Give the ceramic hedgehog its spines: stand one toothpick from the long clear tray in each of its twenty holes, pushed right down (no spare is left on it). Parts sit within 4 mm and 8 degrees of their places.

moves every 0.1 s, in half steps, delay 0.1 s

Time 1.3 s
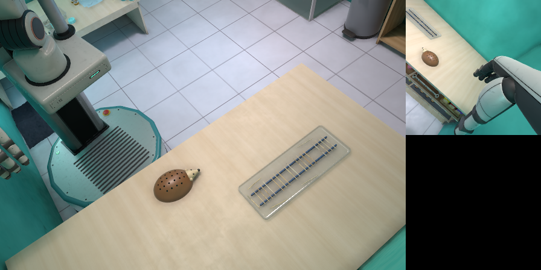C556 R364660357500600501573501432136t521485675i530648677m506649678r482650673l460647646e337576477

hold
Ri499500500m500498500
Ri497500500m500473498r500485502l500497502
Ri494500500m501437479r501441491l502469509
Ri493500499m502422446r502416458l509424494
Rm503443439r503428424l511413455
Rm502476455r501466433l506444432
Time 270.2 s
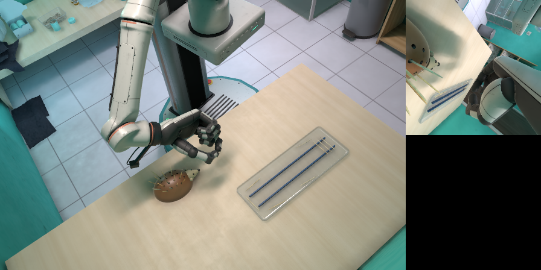C556 R494714373585537462527531591000t524553655i526581656m509562605r486557594l470555584e462614446

R537500501496468518500
R539500502494468517500
R540502505495468515500
R541504506494468517500
R540504503492470516500
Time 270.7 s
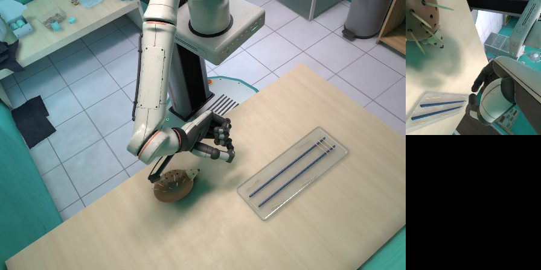C556 R504716375586550488492537593000t524553655i526581656m509562605r486557594l470555584e473615442

R540502503492468518500
R541502506492468518500
R544502505490470517500
R541502506488470517500
R541502508488470517500
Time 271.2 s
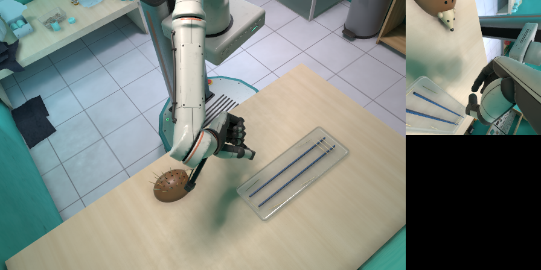C556 R515718377577563508459540582000t524553655i526581656m509562605r486557594l470555584e485615441

R541502508488470517500
R543504507486468516500
R543504507486468516500
R544504509484470515500
R542504510485470513500
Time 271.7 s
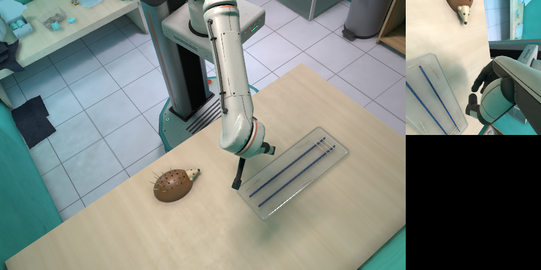C556 R525720379563575521431540560000t524553655i526581656m509562605r486557594l470555584e498612443

R530502507489478510500
R514498504
R501498503
hold
hold
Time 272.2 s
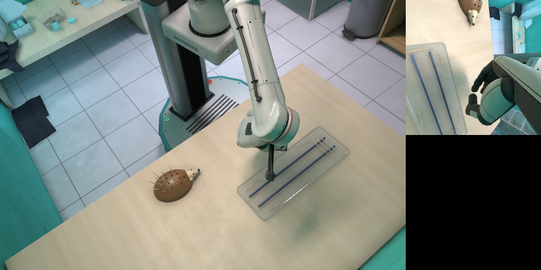C556 R531721380553581524420539545000t524553655i526581656m509562605r486557594l470555584e504610446

hold
hold
R498498504
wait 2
R501498503497496501500
R517500506493486506500
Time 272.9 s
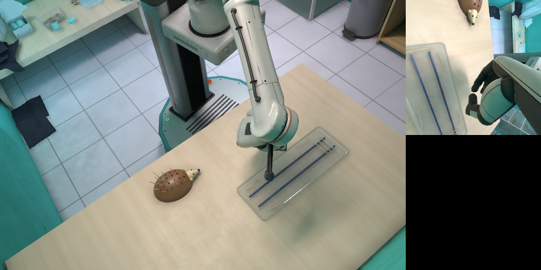C556 R531721380554581524420539546000t524553655i526581656m509562605r486557594l470555584e504610446

R534504507487476509500
R544504509483470512500
R543506511482468511500
R542506513482468511500
R541506512480470511500
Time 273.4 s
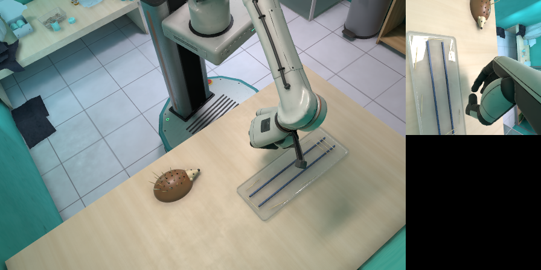C556 R539723382542587525410537522000t524553655i526581656m509562605r486557594l470555584e511607451

R543506511481470509500
R542506510481470509500
R541508512481468509500
R541508512480468506500
R541510512480470506500
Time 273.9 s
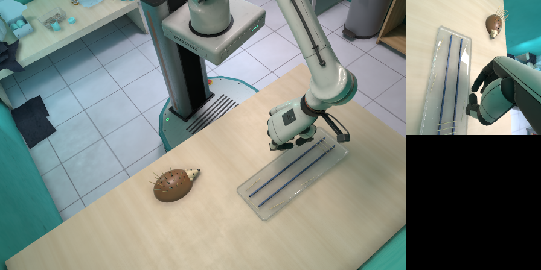C556 R549726384527594519405529489000t524553655i526581656m509562605r486557594l470555584e519603459

R540510514480470506500
R541510512480470504500
R539512511481470502500
R538516513479468502500
R538516513479468502500
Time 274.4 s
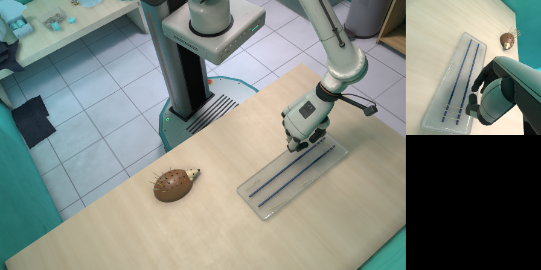C556 R560730386518598509412520457000t524553655i526581656m509562605r486557594l470555584e524599466

R534522511481472502500
R529526509484476501500
R518518508489486499500
hold
R497498501500500500500
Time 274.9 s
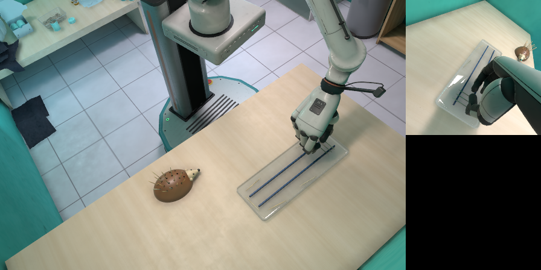C556 R569736388515599498425510434000t524553655i526581656m509562605r486557594l470555584e528599471

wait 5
R498498499
hold
hold
R497498501
hold
R497502503
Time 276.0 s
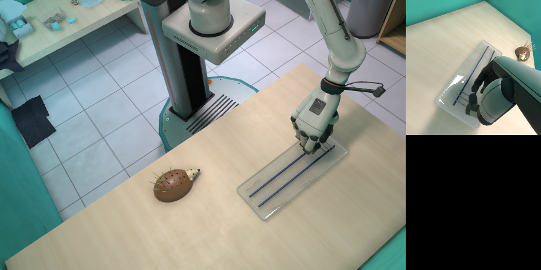C556 R568736388515599498425510434000t524553655i526581656m509562605r486557594l470555584e528599471

R497510503
R496514505
R494516504
R496512505
R497508503
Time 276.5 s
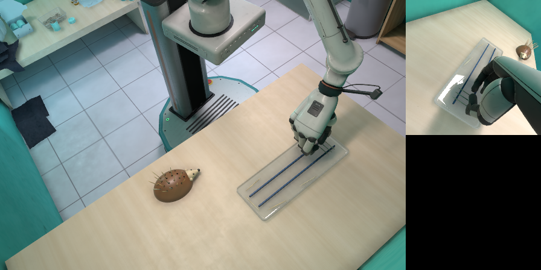C556 R568739388515599498425510434000t524553655i526581656m509562605r486557594l470555584e529600470

R499504502
R500504500
R500504500t500505500i500496500
hold
Ri500496500
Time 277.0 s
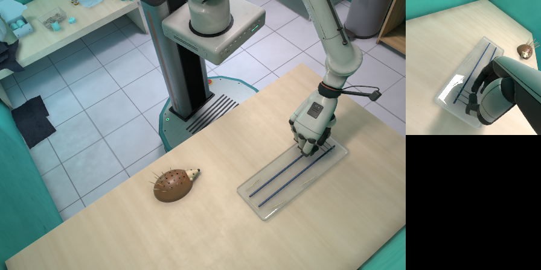C556 R568741388515599498425510434000t525555654i526579656m509562605r486557594l470555584e530600469

Rt499503500i500495500
Rt499501499i500498499
Rt501508495i502491495m500500497r500501497l500501497
Rt501506497i501494497m500500496r500500496l501500496
Rt500502499i500498499m500500496r500500496l501501496
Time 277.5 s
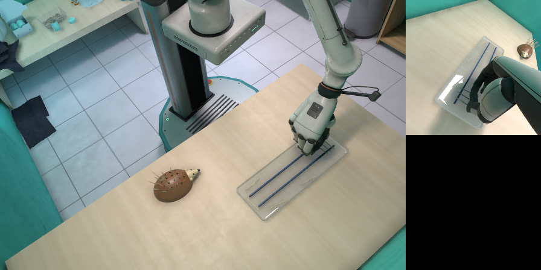C556 R568741388515599498425510434000t525559653i527575655m509562603r486557592l470556583e530601469

R497496501t500503499i500497499m500500496r500501496
R497492501m500500496l500501498
R500486500r500501497l500501498
R503482497m499500498
R506478492
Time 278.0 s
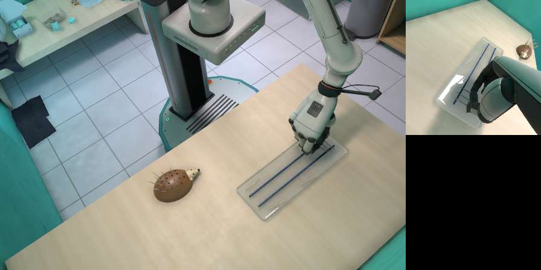C556 R568739388515599498425510434000t524559654i527575656m510562597r486558587l470557579e529600470

R508474488
R507478490
R503488495t501504498i501496498r500501499
Rt501505498m500501498r500501498l500500499
Ri501495498l500500498
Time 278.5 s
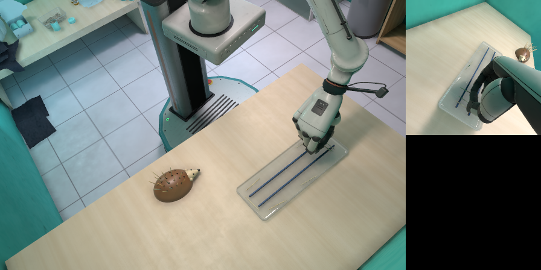C556 R569735386515599498425510434000t525559654i527574656m509562597r486559586l470557578e528599470

Ri500496498m500501498
R492490498504506500500t500503499i500497499m500499500l501500500
R479476493513516500500m500499502r500500501l501500501
R468470488521524498500r500500502l501500502
R464474488526528496500t501504498i501496498
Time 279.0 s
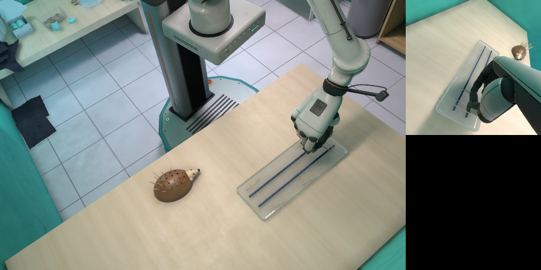C556 R567732385516599503420514441000t524559654i527574657m509562596r486559585l470557577e527599469

R464480488526528496500t501505498
R464484488526528496500i501495497
R465486490527528495500t500504498i500497498m500500501
R463486490527528495500m500500502r500499501l500499501
R463488490525526494500m500500503r500499502l500499502
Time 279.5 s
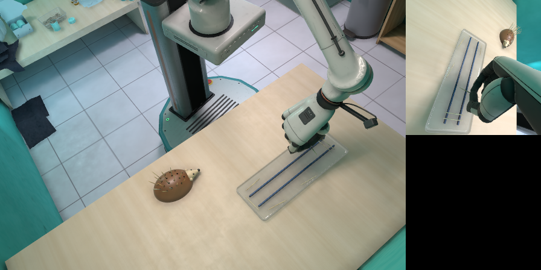C556 R558727383523595521409529470000t524559654i526575657m509562597r486559586l470557578e523603461

R463490490526526492500i501496498
R459490488527528490500t501505498i501495498
R460490491525528489500i501495497m500501500l501500500
R460490491523528488500t501504498i501496498
R462492491523528488500
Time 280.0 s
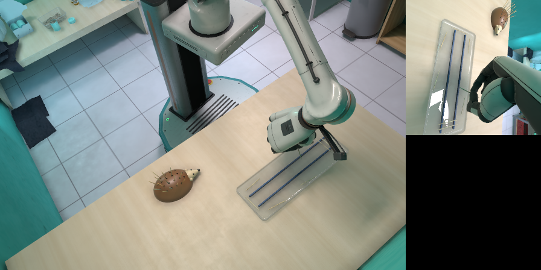C556 R549723381538586534408540503000t524559655i527575657m509562599r486558588l470556580e517610451

R459492492524528487500m500500501
R459492492522528486500
R460492495520526485500r500500501l500500501
R460494495521528483500
R460494495519528482500
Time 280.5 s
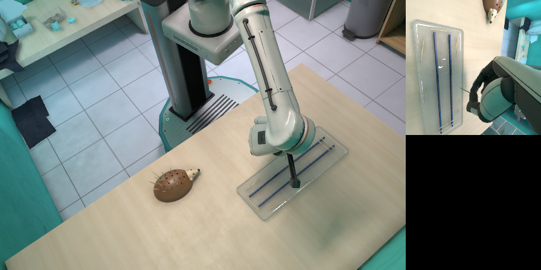C556 R539721379558572537419547535000t525559655i527575657m509562600r486558589l470556580e507617442

R462494496519528482500m500500501
R463494499517528482500
R461496498515528483500
R461494498515528483500
R463494499515530481500m500500499l501500499
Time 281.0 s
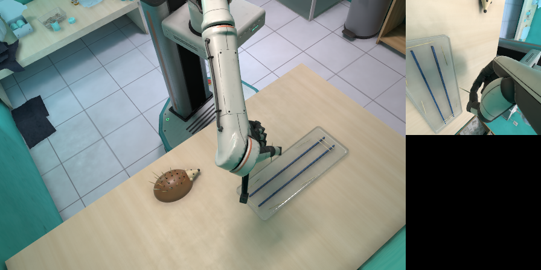C556 R530719377578556529441551563000t525559655i527575657m509562600r486558589l470556581e495622437

R463496499514530480500r499500499
R462496500511530481500
R464496501509530480500m500500499
R464496501508530482500r500500499
R466496502507530481500l500501499
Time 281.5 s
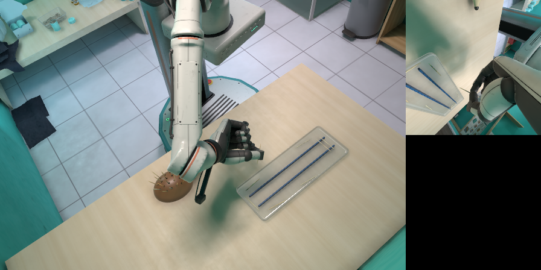C556 R521717375592538509471550581000t525559655i527574657m509562599r486558588l470556580e482623436

R466494502507532481500
R465494504507534481500
R466496502504532482500
R468496503504532482500
R468496503504534482500
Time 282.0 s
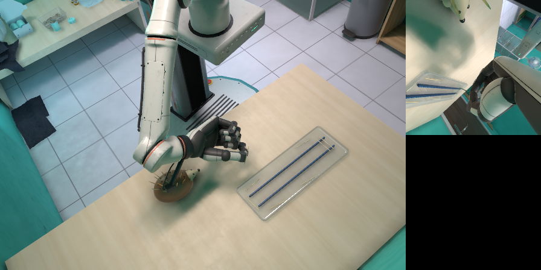C556 R512715373596521482506548588000t525559655i527574657m509562599r486558588l469557579e471621439

R468496503501534483500
R468498503500534485500
R470496504500534485500
R472496503498534486500
R472498503498536486500r500500501l501499501
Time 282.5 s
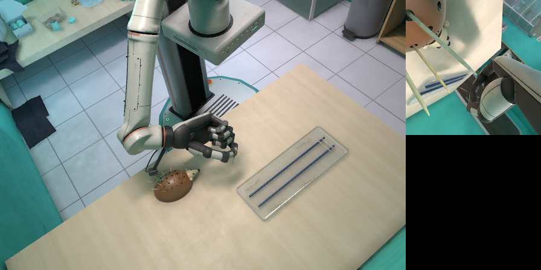C556 R504714371587506452541543580000t525559655i527574657m509562599r486558588l469557579e462617444

R472498503499536488500m500500501
R472498503499536488500
R473496501496536489500
R475498502496536489500
R476498500496534489500
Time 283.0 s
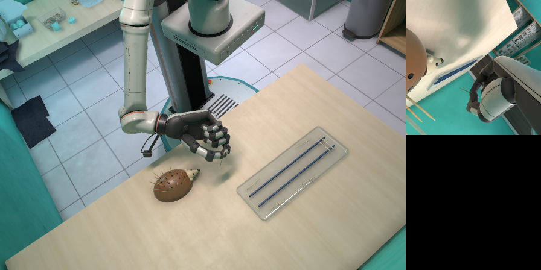C556 R495713369566496425571538560000t525559655i527575657m509562600r486558589l470556580e456612450

R476498500495536491500
R478498501496536494500
R478500501495538496500
R477498498495538496500
R483498499497528497500
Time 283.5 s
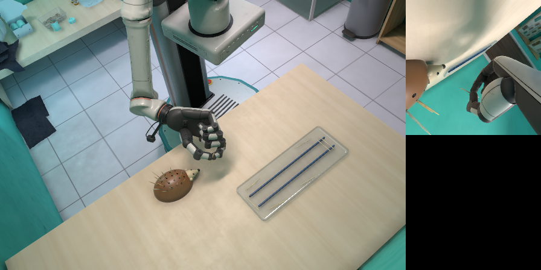C556 R486713367536488407589534530000t525559655i527575657m509562600r486558589l470556580e455609454

R493498501499512497500
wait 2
Rm500500499
Rr500500499l500501499
R504498502
R505498503
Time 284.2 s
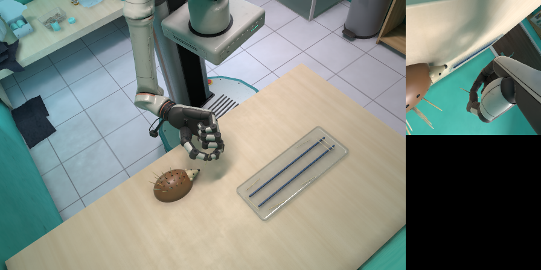C556 R484712367527487405592533521000t525559655i527574657m509562599r486558588l470556580e455608454

hold
Rm500500499
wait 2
R492500498498516499500
R482502496495532497500
R478502496495538497500
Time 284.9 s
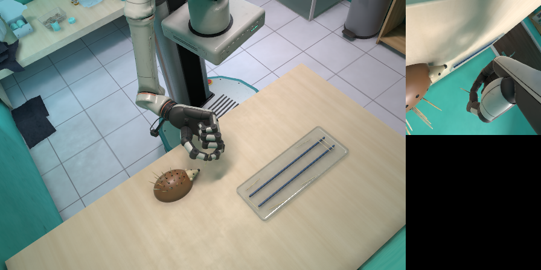C556 R483712367522486404593533517000t525559655i527574657m509562598r486558588l469557579e456607454

R474502495496540498500
R474504495496538500500m500500501
R474510495497538501500r500500501l501500501
R473518492497536501500
R472522494497530501500m500500501
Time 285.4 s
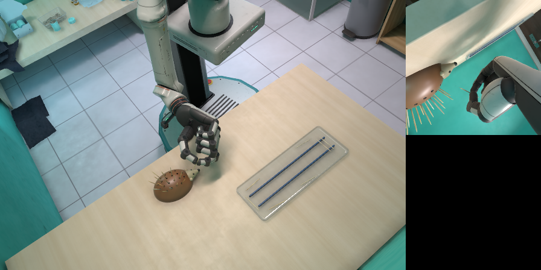C556 R474714365488482402593532482000t525559655i527574657m509562599r486558588l469557579e461608451

R481516498499518502500
hold
hold
R501500503
hold
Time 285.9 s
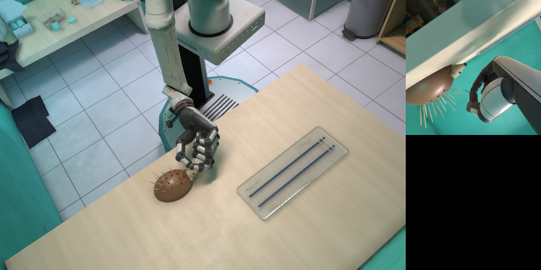C556 R470717364475481405589533469000t525559655i527574657m509562600r486558589l470557580e463611448

R499504502501500498500m500500499r500500499l500500499
R497506501
R495508502501498498500
R495506502501496498500
R496506500
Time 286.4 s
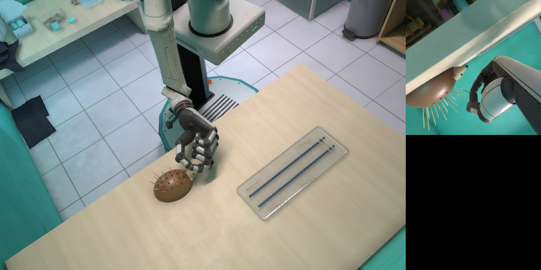C556 R469719364475482405590532471000t525559655i527574657m509562599r486558588l469557579e462612447

R497508501503498497500
R497508503503498497500
R497508503
R497506501501498498500
R499504502
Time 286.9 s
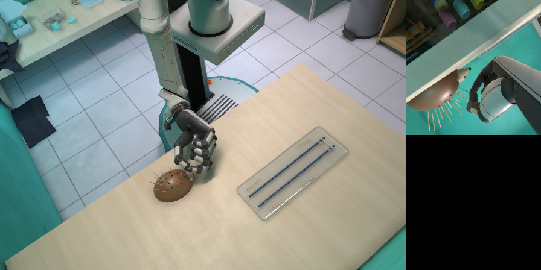C556 R468721364477484404591531473000t525559655i527574657m509562599r486558588l469557579e460614447

R499502502
R500502500
R498502499
R497504501
R497506501
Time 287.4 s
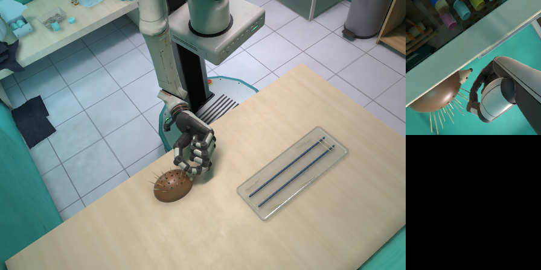C556 R467723363477484404592530473000t525559655i527574657m509562599r486558588l469557579e459615447

R497506501
R497506501
R497506501
R497506501
R497504501
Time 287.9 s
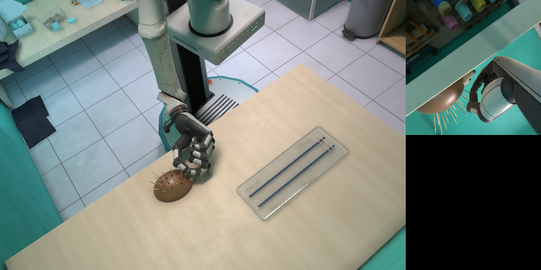C556 R466725363477484404592530473000t525559655i527574657m509562599r486558588l469557579e458617446

R497504501
R497506501
hold
hold
hold
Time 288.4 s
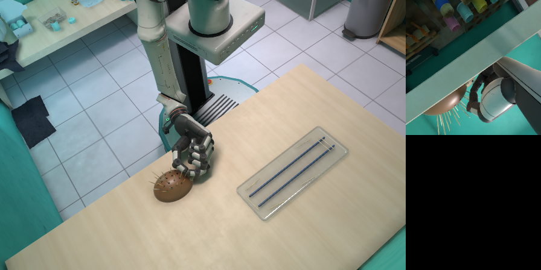C556 R466726363477484404592530473000t525559655i527574657m509562599r486558588l469557579e457618445

Rt500503498i500497498
Rt500499499i499501499m500500503r500500502l501500502
Rt500495500i499505500r500500503l501498504
Rt500494500i499506500m499500503
Rm499500503r500500503l500500503
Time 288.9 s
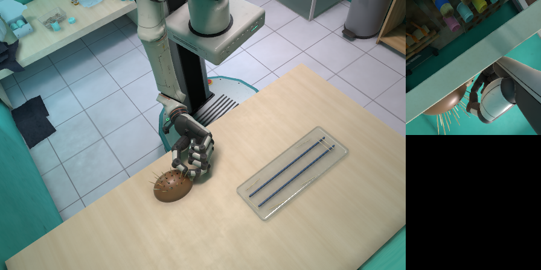C556 R466726363477484404592530473000t524557654i526577656m509562601r486558590l470555582e457618445

Rm499500503r500500503l500500502
Rm500500503
Rr500499502
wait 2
R503496503
R505492503
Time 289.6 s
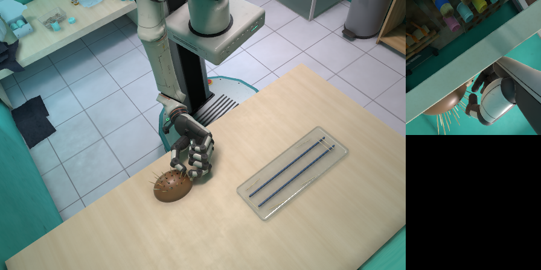C556 R466726363477484404592530473000t524553654i526581657m509562605r486557594l470555585e457618445

R508484502
R512474503
R515468505
R517466506
R519468507500492500500m499500501
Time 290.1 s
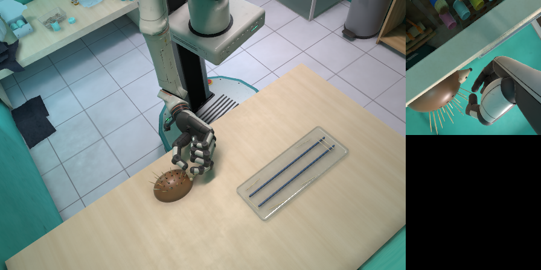C556 R468721364477485404592530473000t524553654i526581657m509562605r486557594l470555585e459613447

R526476510502478501500
R528482511502468501500
R526488510503464499500i501500500
R524494509504462500500
R525498507504460502500
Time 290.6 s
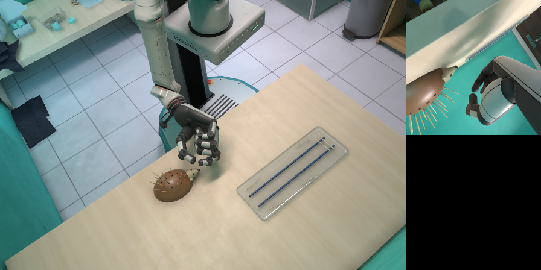C556 R476715366497487401595530493000t524553654i526581657m508561606r486557594l470555585e458608453

R525498507503460503500
R523500506503462503500
R523500506505462504500
R523500506506462505500
R526498505506462507500
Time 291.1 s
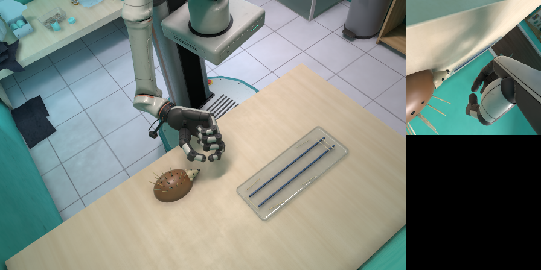C556 R484715368532491406591532528000t524553654i527581657m508562606r486557594l470555585e454609454

R526500505504462506500i499500500m501500500
R527500504504462506500
R527500504505462509500
R528500502504462511500
R528500502501464512500
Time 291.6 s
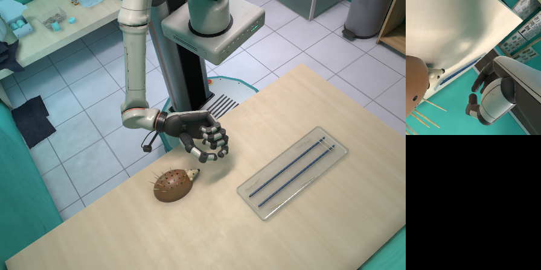C556 R493716370563498422573535559000t524553654i526581657m509561606r486557594l470555585e455612451

R530500503501464512500
R530500503503464512500
R531500503503464512500
R531500503500466513500
R532500502500466515500
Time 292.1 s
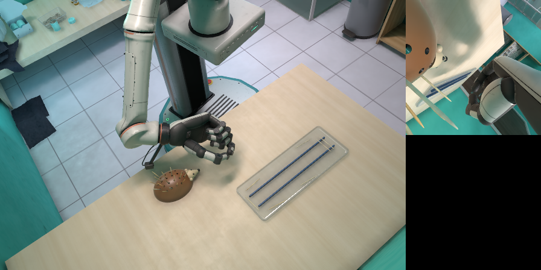C556 R501717372585509448545540580000t524553654i526581657m509561606r486557594l470555585e460616445

R532500502500466515500
R534500502500466515500
R534500502497466516500
R534500502497466516500
R534500502497466516500
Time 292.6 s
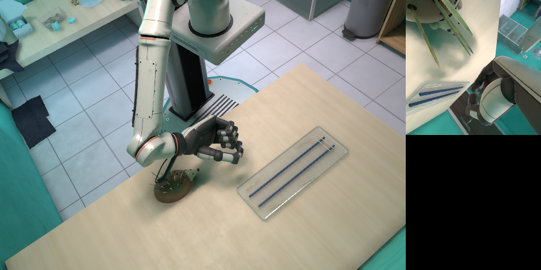C556 R510718374595522477510545589000t524553654i526581657m509561606r486557594l470555585e469620440

R536500503496468518500
R536500503493468519500
R538500504492468518500
R537500506492470518500
R537500506492470518500
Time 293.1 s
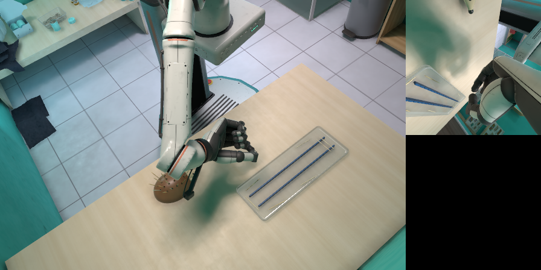C556 R519720376592538506475548584000t524553654i526581657m509561606r486557594l470555585e480622436

R537500506489468519500
R539500507487468518500
R539500507487470518500
R539500507487472518500
R541500508485472517500
